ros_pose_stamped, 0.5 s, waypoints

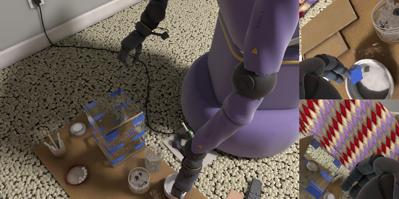R 518 46 342, 16 11 -98, 79 58 20, 22, tips 16 21 105, 26 59 106, 7 59 106. L 323 409 93, -28 -27 -92, -50 -78 38, 83, tips 17 11 104, 26 -92 107, 7 -92 107. Camera 457 747 942, -1 -65 -76, -100 2 0
right_pose: {position: {x: 0.5180, y: 0.0457, z: 0.3416}, orientation: {x: 0.452, y: 0.887, z: 0.088, w: 0.046}}
right_gripper: {position: 0.0220}
right_thumb: {thumb_x: 0.0163, thumb_y: 0.0213, thumb_z: 0.1052}
right_index: {index_x: 0.0263, index_y: 0.0589, index_z: 0.1063}
right_middle: {middle_x: 0.0072, middle_y: 0.0589, middle_z: 0.1063}
left_pose: {position: {x: 0.3231, y: 0.4095, z: 0.0927}, orientation: {x: 0.939, y: -0.282, z: -0.097, w: 0.174}}
left_gripper: {position: 0.0826}
left_thumb: {thumb_x: 0.0171, thumb_y: 0.0112, thumb_z: 0.1040}
left_index: {index_x: 0.0263, index_y: -0.0919, index_z: 0.1066}
left_middle: {middle_x: 0.0072, middle_y: -0.0919, middle_z: 0.1066}

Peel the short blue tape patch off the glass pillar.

right_pose: {position: {x: 0.5184, y: 0.0456, z: 0.3413}, orientation: {x: 0.451, y: 0.888, z: 0.085, w: 0.044}}
right_thumb: {thumb_x: 0.0162, thumb_y: 0.0215, thumb_z: 0.1053}
right_index: {index_x: 0.0263, index_y: 0.0590, index_z: 0.1063}
right_middle: {middle_x: 0.0072, middle_y: 0.0590, middle_z: 0.1063}
left_pose: {position: {x: 0.3221, y: 0.4030, z: 0.1007}, orientation: {x: 0.931, y: -0.284, z: -0.092, w: 0.208}}
left_thumb: {thumb_x: 0.0165, thumb_y: 0.0106, thumb_z: 0.1037}
left_index: {index_x: 0.0263, index_y: -0.0919, index_z: 0.1065}
left_middle: {middle_x: 0.0072, middle_y: -0.0919, middle_z: 0.1071}
